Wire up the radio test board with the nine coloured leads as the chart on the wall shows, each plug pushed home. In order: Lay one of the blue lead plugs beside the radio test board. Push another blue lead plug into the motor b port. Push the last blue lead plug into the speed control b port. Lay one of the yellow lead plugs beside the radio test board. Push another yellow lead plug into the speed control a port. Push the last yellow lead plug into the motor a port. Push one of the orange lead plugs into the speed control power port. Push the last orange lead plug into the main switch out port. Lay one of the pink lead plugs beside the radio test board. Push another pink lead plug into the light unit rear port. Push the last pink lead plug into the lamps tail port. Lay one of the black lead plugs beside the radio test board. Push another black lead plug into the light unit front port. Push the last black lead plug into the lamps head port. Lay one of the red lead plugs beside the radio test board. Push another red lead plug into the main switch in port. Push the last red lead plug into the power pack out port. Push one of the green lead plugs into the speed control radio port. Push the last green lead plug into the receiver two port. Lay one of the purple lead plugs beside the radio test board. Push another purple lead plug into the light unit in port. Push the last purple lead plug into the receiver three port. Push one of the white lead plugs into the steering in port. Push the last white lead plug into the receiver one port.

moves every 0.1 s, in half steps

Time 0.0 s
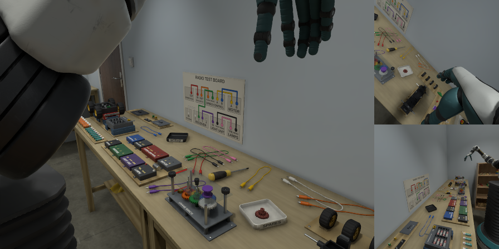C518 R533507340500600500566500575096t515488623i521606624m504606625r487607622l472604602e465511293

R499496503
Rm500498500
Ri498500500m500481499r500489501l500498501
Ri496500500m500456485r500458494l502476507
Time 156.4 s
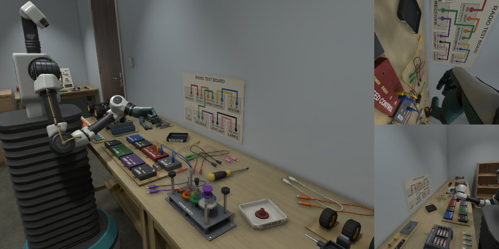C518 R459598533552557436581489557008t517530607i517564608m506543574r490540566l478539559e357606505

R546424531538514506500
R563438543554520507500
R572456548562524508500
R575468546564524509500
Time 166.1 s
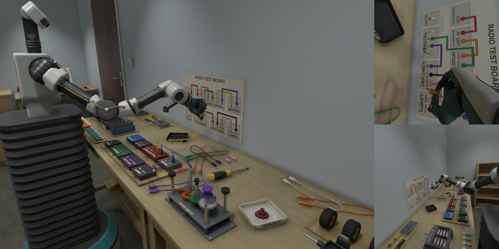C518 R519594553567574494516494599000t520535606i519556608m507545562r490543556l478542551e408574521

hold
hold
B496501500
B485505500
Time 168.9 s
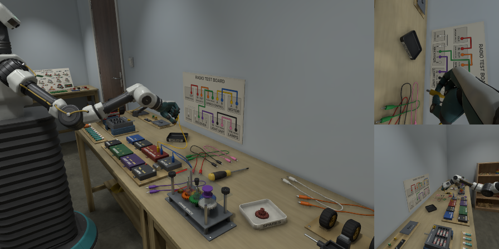C518 R484594536567574493518493598001t517535606i519556608m507545562r490543556l478542551e374575505

R459502391t501511495i502489493
R455510384t502513493i503488492
R457520387498498501500
R466536410498496501500
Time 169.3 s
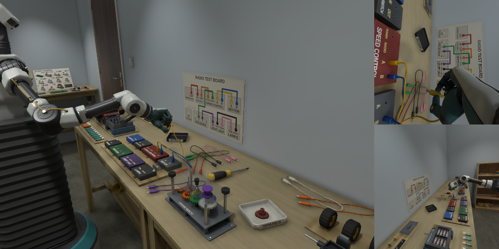C518 R477598513567574493517494598001t517535606i519555608m507545562r490543556l478542551e365569479

R476550436498496501500t502512494i502489494
R485562465
R493566486
R502568499
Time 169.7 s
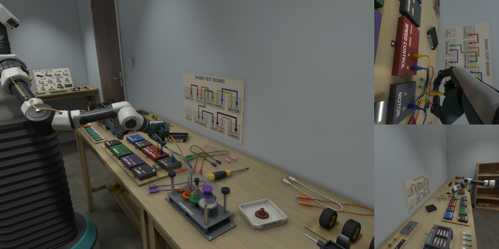C518 R475611506567574494516494599000t516535606i524554608m507545562r490543556l478542551e361568473

R509566505
R510544506
R510520506
R513502505498500501500
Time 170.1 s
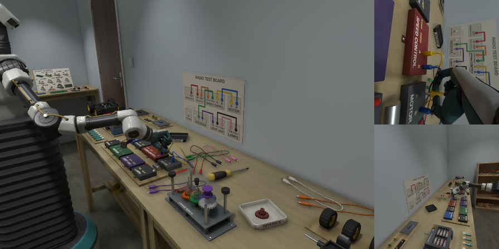C518 R477620507567574494516494599000t515535606i524554608m507545562r490543556l478542551e363574481

R516498506
R512496506
R504496505500500500500
hold
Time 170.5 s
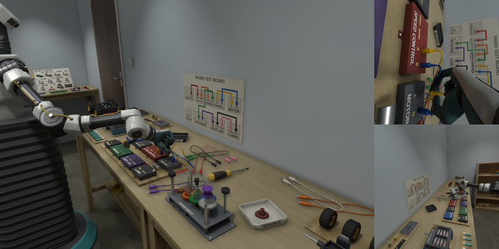C518 R480620508567574494516494599000t515535606i524554608m507545562r490543556l478542551e366574485

hold
hold
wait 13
R498508501
R503518501501500497500
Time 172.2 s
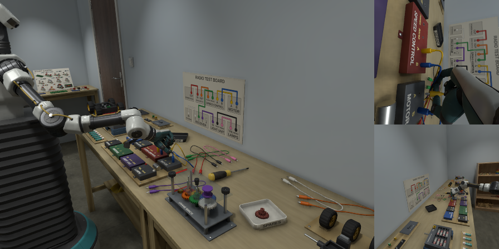C518 R480620508567574493516494599000t515535606i524554608m507545562r490543556l478542551e366574486

R501520502
R498510501
hold
hold
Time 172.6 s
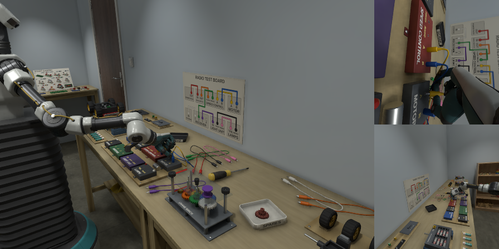C518 R480624508567574494516494599000t515535606i524554608m507545562r490543556l478542551e367575488

hold
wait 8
R499498503
R502500504
hold
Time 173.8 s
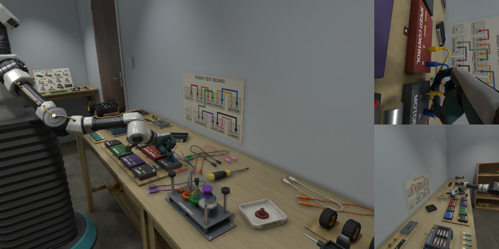C518 R481624508567574494516494599000t515535606i524554608m507545562r490543556l478542551e368575489

R498496501
hold
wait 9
R499498503
R502498504
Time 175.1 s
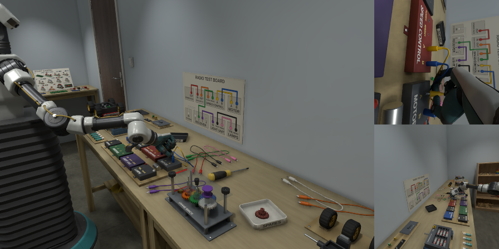C518 R481624508567574494516494599000t515535606i524554608m507545562r490543556l478542551e368575490

hold
hold
R496498500
hold
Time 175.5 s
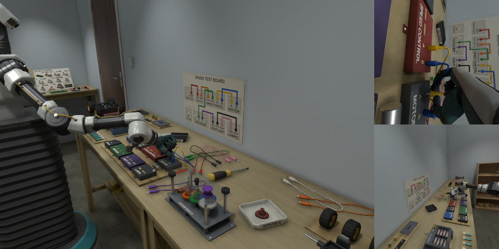C518 R482624508567574494516494599000t515535606i524554608m507545562r490543556l478542551e369575491

hold
Rt504514492i497488493
Rt504513493i497489494
Rt504515491i499486491
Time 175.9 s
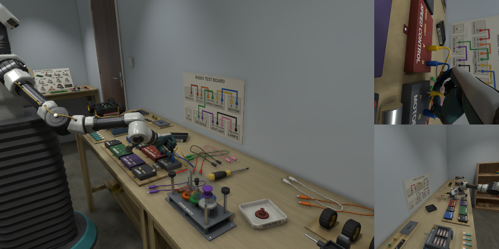C518 R482625508567574494516494599000t515535606i519555608m507545562r490543556l478542551e369575490

Rt505518490i503483489
Rt505520488i505481487
R498498501t505523485i505479484
R498500501t506525483i506477482
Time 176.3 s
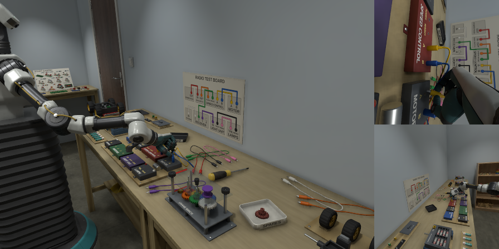C518 R482624508567574494516494599000t515535606i519555608m507545562r490543556l478542551e369575491

Ri506477481
Rt506525483
hold
hold
R497500495
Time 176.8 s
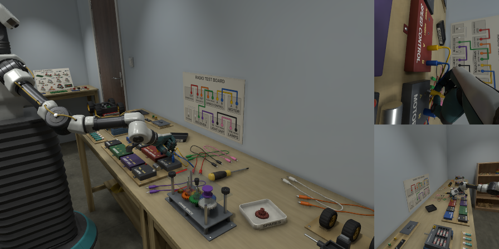C518 R482625508567574493516494599000t516536606i519555608m507545562r490543556l478542551e369575491

R497498490
R497498490
hold
R496500495
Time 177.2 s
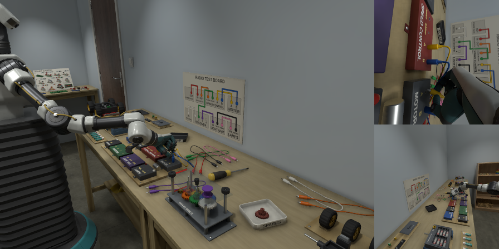C518 R482624507567574494516494599000t517536606i519555608m507545562r490543556l478542551e369574490

hold
R494500496
R489500496
R487502495
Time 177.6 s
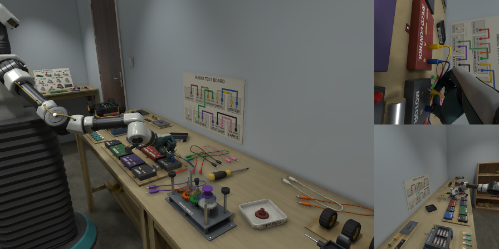C518 R481625506567574494516494599000t517536606i519555608m507545562r490543556l478542551e368574489

R486500498499498498500
R487496502498498492500
R486496502498500486500
R483496501499500483500
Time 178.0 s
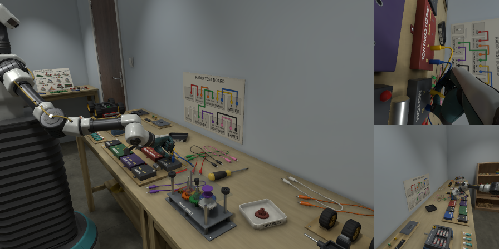C518 R480624506571570493515494599000t516536606i519555608m507545562r490543556l478542551e365575485

R481498502498500481500
R481498502498500481500
R482500504499500483500
R486500502499500489500t506526482i506475481
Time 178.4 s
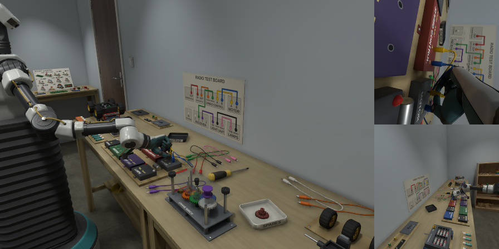C518 R479624506579561492515493599000t516536606i518556609m507545562r490543556l478542551e360576480

hold
hold
hold
R488500503499498498500t506526481i507474479
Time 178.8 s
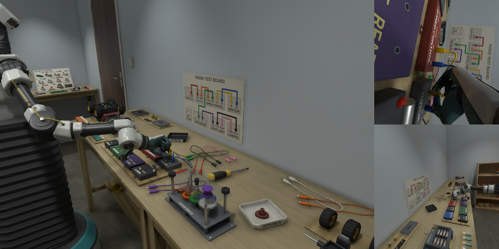C518 R478624506581558492515493599000t515536607i518556609m507545562r490543556l478542551e359577479

R486500502500498496500
R486502502499500494500
R489502501498500492500
hold
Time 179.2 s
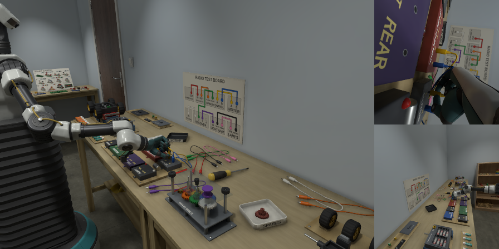C518 R478624506584554492514493599000t515536607i518556610m507545562r490543556l478542551e358577477

R492502502
hold
hold
R492506502
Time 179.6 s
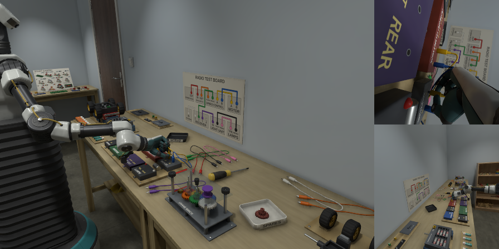C518 R478624506584553492514493599000t515536607i518556610m507545562r490543556l478542551e358577477

R491510500
R492516497
R494520496
hold
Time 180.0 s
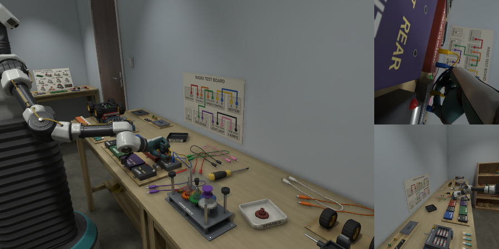C518 R478625506584553492514492599000t515536606i518556610m507545562r490543556l478542551e358577478

hold
hold
R493508499
R492502502
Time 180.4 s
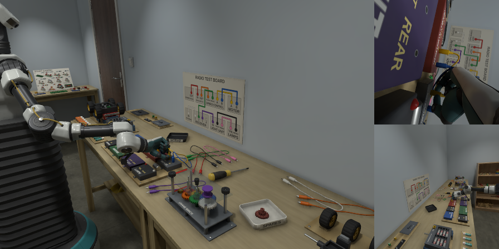C518 R478625506584554492514492599000t515536606i518556610m507545562r490543556l478542551e358577479

R492498502
R492492502500500500500
hold
hold
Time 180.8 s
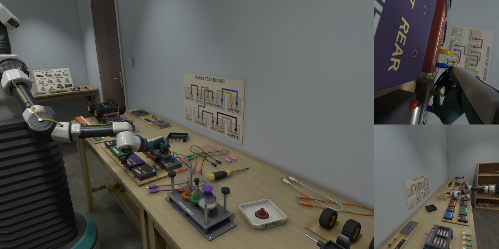C518 R478625506584554492514492599000t516536607i518556610m507545562r490543556l478542551e358577478

R490498503
R492502502
hold
hold
R492502502
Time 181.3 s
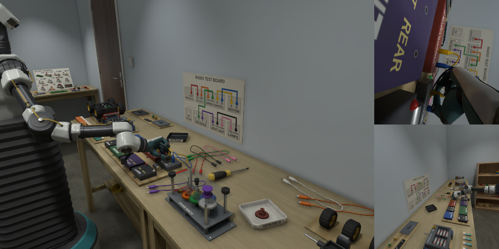C518 R477625506584553492514492599000t515536607i518556610m507545562r490543556l478542551e358577478

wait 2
Rt505524484i506476481m500500501r500500501l500499501
R492500502t504513492i503487490m500499505r500499504l501498503
Rt502499498i500502497m500498510r500498508l501499505
R492498502t502494500i499507498m500499507r500499505l501499505
R492498502t502493501i499507499m500500502l500499503
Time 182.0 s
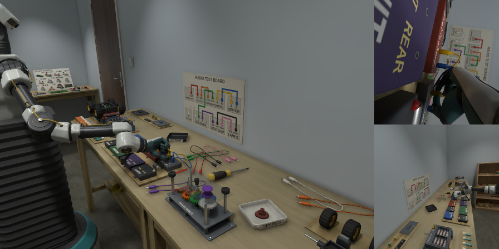C518 R477626506584554492514492599002t517534606i518559608m507543571r490541562l479540556e357577478

Ri499506500m500500502r500500502l500500502
Rt500499500i499504500l500500502
Rm499500503r500500502
Ri500501500r500500502
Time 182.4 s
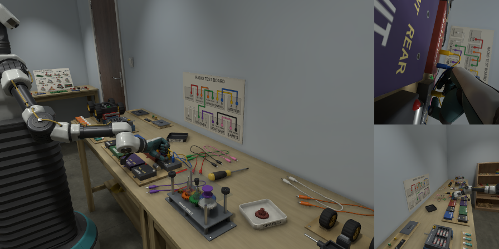C518 R477626506584554492514492599009t518530607i517566608m506543573r490541565l478540558e357577477

R496494506m500500501l500500501
Ri500499500r500499501
Rl501499501
R496494502i500498500
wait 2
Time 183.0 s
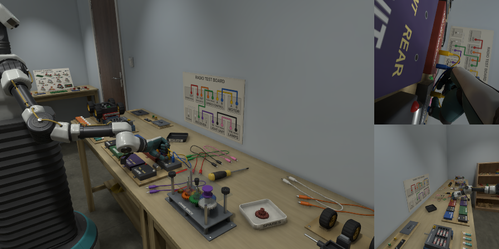C518 R477625506584554493514492599008t517530606i518564608m506543574r490540566l479539560e357577477

Ri500499500
R494486501
R488472497
R488446497
R496418502500498500500
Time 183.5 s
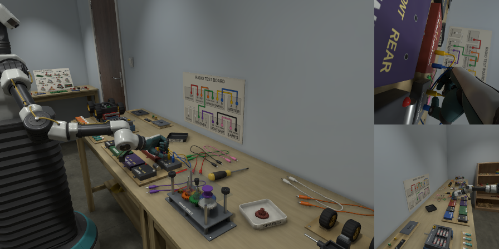C518 R476621505584554492514492599008t517530606i518563608m506543574r490540566l479539560e356574473

R507398510
R514396515500498500500
R515400522505500506500
R511402528515506517500
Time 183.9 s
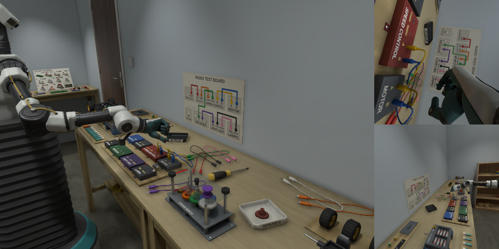C518 R478601508583555494513492599008t517530606i518563608m506543574r490540566l479539559e358566469

R501414535524512531500
R489430538531518543500
R482450537535522550500
R477466535538524555500
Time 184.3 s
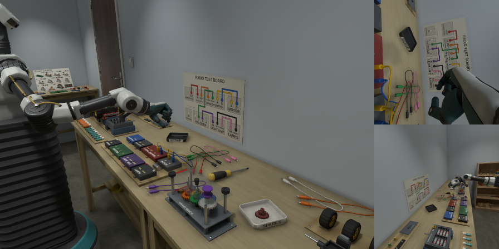C518 R477588515565576499528478594008t517530606i518563608m506543574r490540566l479539560e363563472

R474478534538524555500
R473484533538524555500
R473490531536524556500
R471492532534524557500
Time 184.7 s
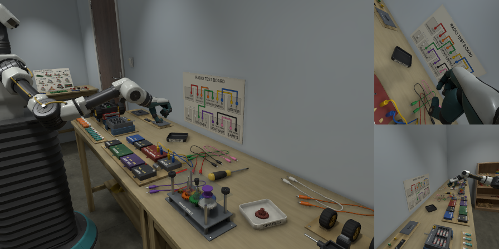C518 R471586522532594513553471580008t517530606i518563608m506543574r490540566l479539560e368564478

R471496532532524558500
R471496532530524559500
R471498532528522558500
R472498529524520555500
